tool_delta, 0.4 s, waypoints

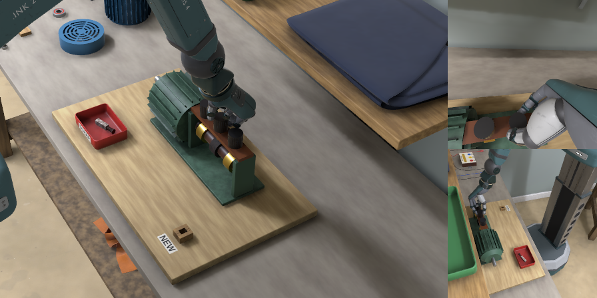R 28 959 1128, -33 86 38, 93 37 -3, 15, tips 15 26 125, 16 67 125, 6 44 63. Camera 1979, 2 68 74, 100 -3 0

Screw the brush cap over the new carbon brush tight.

R502500500509464466508t499496500i500506500m500500501
